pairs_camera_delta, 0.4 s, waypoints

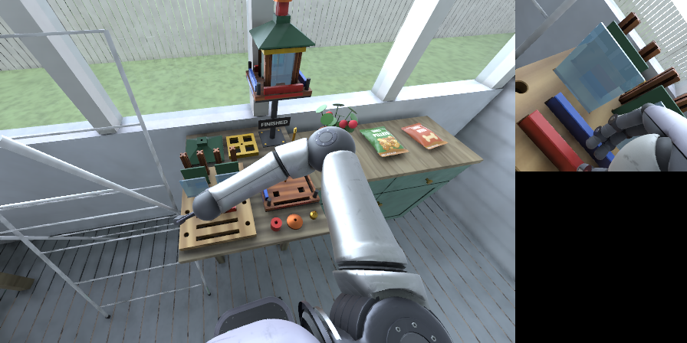R -147 119 639, 0 63 78, -19 -76 62, 15, tips 13 26 104, 20 54 105, 6 53 105, -8 34 55. Base. Head -15 51. Camera 1440, 0 -63 -78

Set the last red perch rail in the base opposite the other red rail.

position x=+1 y=+2 z=+4 grip=+3 thumb thumb_x=-1 thumb_y=-4 thumb_z=+1 index index_x=+0 index_y=+1 index_z=+1 middle middle_x=+0 middle_y=+2 middle_z=+1 ring ring_x=+0 ring_y=+0 ring_z=+0 | base forward=+0 left=+0 turn_left=+0.0
